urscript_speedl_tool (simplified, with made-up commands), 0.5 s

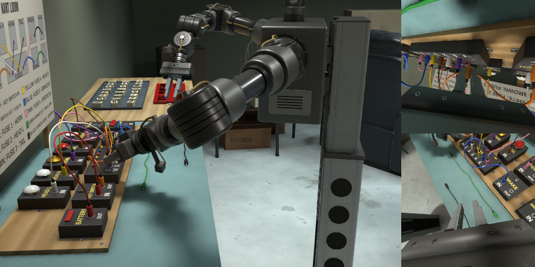R -104 355 1583, -21 77 -60, -95 0 32, 23. L -257 455 1225, -75 51 42, -49 0 -87, 12. Base. Camera 536, 0 30 95, 100 1 0

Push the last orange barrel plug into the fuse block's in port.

right: speedl(in_tool([0.000, 0.000, 0.000, 0.00, 0.00, 0.00]), a=5)
right: rq_move(203)
left: speedl(in_tool([0.029, 0.000, 0.016, 0.00, 0.00, 0.00]), a=5)
left: rq_move(255)
set_base([0.000, 0.000, 0.000])
